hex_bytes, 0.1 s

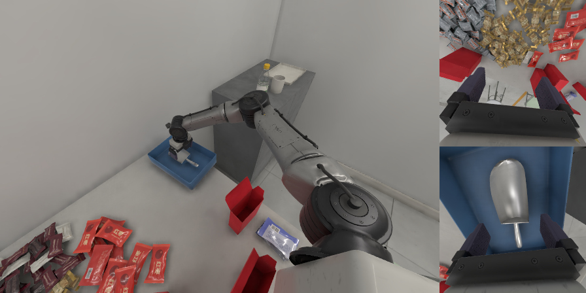R -195 623 524, -13 99 9, 59 0 81, 94. L -407 357 -259, 0 100 0, 40 0 92, 94. Base. Head -66 49. Camera 718, 0 75 66, 100 0 0

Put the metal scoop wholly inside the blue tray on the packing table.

82A7FF6F4800800800000800800800800800800000800800800800800
